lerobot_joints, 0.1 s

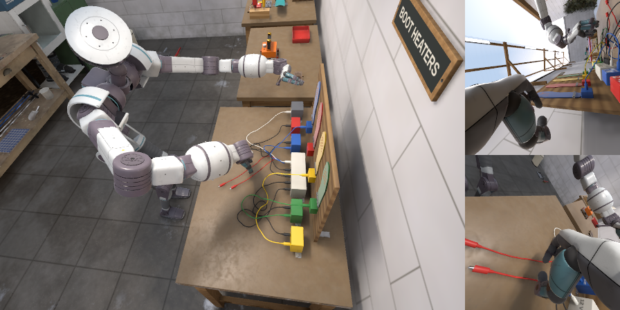R joints 132 46 -127 97 -52 41 93, 734 -184 69, 30 -5 -95, -30 94 -14, 11, tips 24 36 134, 26 80 135, 9 55 93. L joints 84 37 -45 53 -16 62 24, 979 256 253, 81 -58 -7, 44 69 -57, 11, tips 24 -36 133, 26 -80 135, 9 -54 93. Torso joints 444. Base. Camera 874 -929 1127, -18 60 -78, 98 14 -11
{"right_j1.pos": 131.5, "right_j2.pos": 46.0, "right_j3.pos": -126.6, "right_j4.pos": 97.0, "right_j5.pos": -52.1, "right_j6.pos": 40.8, "right_j7.pos": 92.8, "right_grip.pos": 10, "right_thumb_x.pos": 24.0, "right_thumb_y.pos": 35.7, "right_thumb_z.pos": 133.8, "right_index_x.pos": 26.2, "right_index_y.pos": 80.4, "right_index_z.pos": 135.0, "right_middle_x.pos": 8.8, "right_middle_y.pos": 54.7, "right_middle_z.pos": 92.5, "left_j1.pos": 83.5, "left_j2.pos": 37.4, "left_j3.pos": -45.1, "left_j4.pos": 53.3, "left_j5.pos": -16.2, "left_j6.pos": 62.2, "left_j7.pos": 24.1, "left_grip.pos": 9, "left_thumb_x.pos": 24.1, "left_thumb_y.pos": -36.0, "left_thumb_z.pos": 132.8, "left_index_x.pos": 26.1, "left_index_y.pos": -80.2, "left_index_z.pos": 135.1, "left_middle_x.pos": 8.9, "left_middle_y.pos": -54.3, "left_middle_z.pos": 92.7, "t1.pos": 444.1, "forward.pos": 0.0, "left.pos": 0.0, "turn_left.pos": 0.0}

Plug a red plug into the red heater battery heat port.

{"right_j1.pos": 131.3, "right_j2.pos": 43.7, "right_j3.pos": -127.2, "right_j4.pos": 93.7, "right_j5.pos": -48.0, "right_j6.pos": 52.4, "right_j7.pos": 90.2, "right_grip.pos": 10, "right_thumb_x.pos": 24.1, "right_thumb_y.pos": 35.9, "right_thumb_z.pos": 133.8, "right_index_x.pos": 26.2, "right_index_y.pos": 80.4, "right_index_z.pos": 134.9, "right_middle_x.pos": 8.8, "right_middle_y.pos": 54.7, "right_middle_z.pos": 92.6, "left_j1.pos": 83.4, "left_j2.pos": 37.3, "left_j3.pos": -45.2, "left_j4.pos": 53.0, "left_j5.pos": -16.2, "left_j6.pos": 62.4, "left_j7.pos": 24.0, "left_grip.pos": 9, "left_thumb_x.pos": 24.2, "left_thumb_y.pos": -35.7, "left_thumb_z.pos": 132.9, "left_index_x.pos": 25.4, "left_index_y.pos": -80.0, "left_index_z.pos": 135.0, "left_middle_x.pos": 8.9, "left_middle_y.pos": -54.3, "left_middle_z.pos": 92.8, "t1.pos": 445.3, "forward.pos": 0.0, "left.pos": -0.1, "turn_left.pos": 0.0}
